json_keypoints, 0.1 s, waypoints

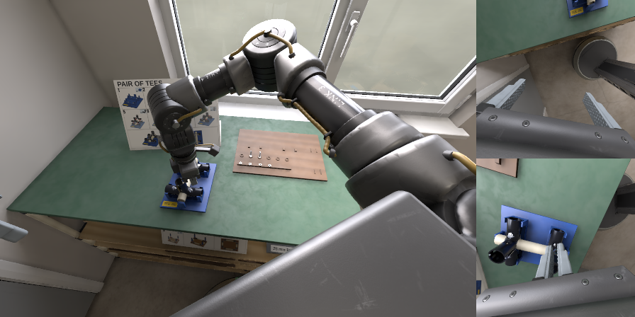R 492 -43 127, 0 0 -100, -100 6 0, 9. L 420 291 334, 0 0 -100, -87 -50 0, 110. Base. Camera 119 -31 655, 57 -27 -77, -43 -90 0
{"right": {"points": [492.2, -42.3, 247.3, 506.2, -43.7, 127.3, 477.1, -41.8, 127.4]}, "left": {"points": [419.6, 291.6, 453.6, 363.8, 258.8, 333.5, 476.4, 323.7, 333.7]}, "base": [0.0, 0.0, 0.000]}

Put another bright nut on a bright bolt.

{"right": {"points": [496.1, -33.8, 222.3, 509.0, -34.4, 102.3, 482.9, -33.0, 102.4]}, "left": {"points": [420.4, 289.7, 452.8, 364.6, 257.8, 332.4, 477.6, 322.1, 333.1]}}
